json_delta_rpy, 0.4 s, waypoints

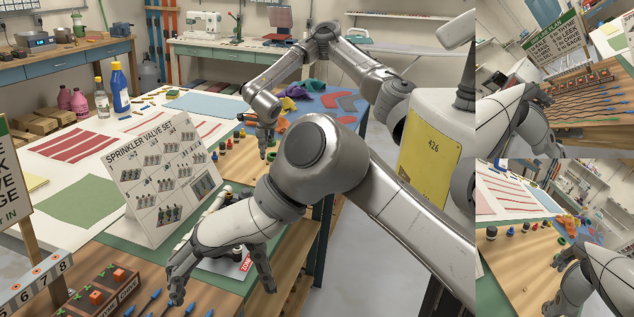R 424 -496 975, 0 1 -100, -14 -99 -1, 68, tips 12 9 134, 25 93 135, 7 93 135, -11 44 71. L 560 333 1179, 0 0 -100, -100 0 0, 104, tips 9 10 133, 25 -112 135, 7 -113 135, -11 -113 131. Base. Camera 560 716 1567, -4 -89 -46, -100 4 1

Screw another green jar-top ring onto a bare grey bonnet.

{"right": {"position": {"x": -49.0, "y": -115.7, "z": -4.6}, "rotation": {"roll": -0.3, "pitch": -0.3, "yaw": 26.8}, "thumb": {"thumb_x": 0.3, "thumb_y": -0.3, "thumb_z": 0.0}, "index": {"index_x": 0.0, "index_y": 0.2, "index_z": 0.0}, "middle": {"middle_x": 0.0, "middle_y": 0.2, "middle_z": 0.0}, "ring": {"ring_x": -0.2, "ring_y": 0.0, "ring_z": -0.8}}, "left": {"position": {"x": -0.3, "y": -0.5, "z": 0.3}, "rotation": {"roll": 0.1, "pitch": -0.1, "yaw": 0.0}}}
